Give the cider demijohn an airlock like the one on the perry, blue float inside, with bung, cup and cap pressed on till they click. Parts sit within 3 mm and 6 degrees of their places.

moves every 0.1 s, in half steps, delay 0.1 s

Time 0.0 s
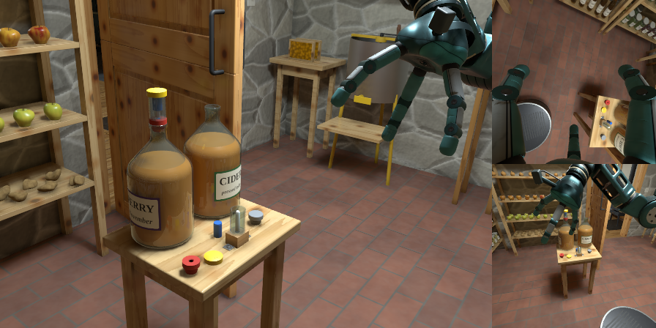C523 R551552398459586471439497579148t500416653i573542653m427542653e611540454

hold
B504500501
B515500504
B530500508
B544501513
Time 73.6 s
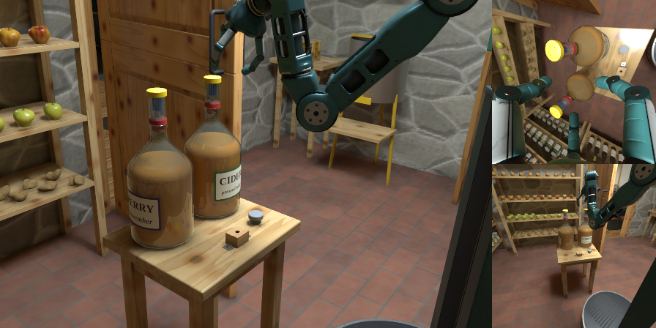C523 R490556530461588526539541418079t500452652i541524652m459524652e542575495

hold
hold
hold
hold
hold
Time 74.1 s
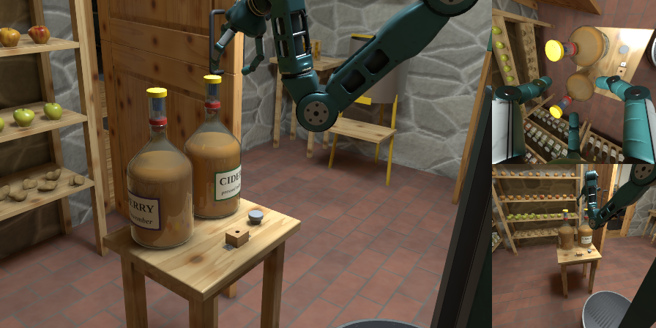C523 R490556530461588526539541418079t500452652i541524652m459524652e542575495

done
